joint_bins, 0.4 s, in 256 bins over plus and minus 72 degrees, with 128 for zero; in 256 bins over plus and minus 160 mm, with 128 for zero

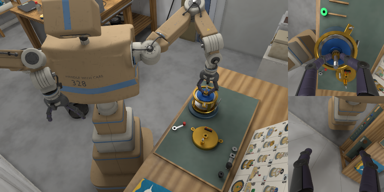R joints 134 13 -95 121 -70 38 114, 265 -101 286, 0 0 -100, 0 100 0, 126, tips 0 -74 146, 0 74 147. L joints 59 137 -77 129 -67 11 -27, 47 566 152, 0 0 -100, 41 91 0, 18, tips 0 17 145, 0 -17 146. Torso joints 485. Base. Camera 824 284 999, -68 -5 -74, 2 100 -8

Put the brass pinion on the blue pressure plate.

128 128 128 128 128 128 128 255 128 128 128 128 128 128 128 128 128 128 128 128 128 55 128 137 130 128 115 132 128 128 128 128
